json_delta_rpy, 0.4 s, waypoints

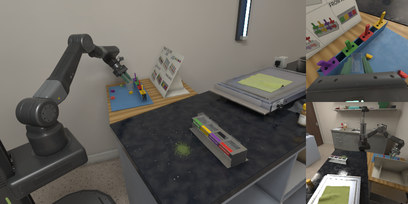R 700 293 888, 28 -61 -74, -91 -42 0, 31. Base. Camera 4 -862 1366, 55 70 -45, 76 -64 -8

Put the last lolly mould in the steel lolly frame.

{"arm": {"position": {"x": 0.2, "y": -0.2, "z": 8.3}, "rotation": {"roll": -0.1, "pitch": 0.1, "yaw": 0.0}, "grip": 0.19}}
